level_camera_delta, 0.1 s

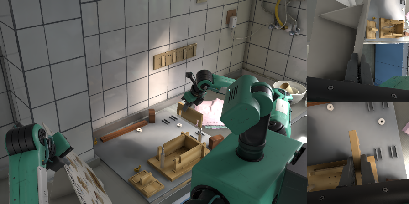R 169 820 1406, -30 89 34, 76 1 65, 11. L -245 617 744, 19 78 59, 76 -50 42, 3. Base. Camera 1048, 1 49 87, 100 -1 0

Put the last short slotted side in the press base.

R476509455500500500489 L500500500500500500498 B500500500
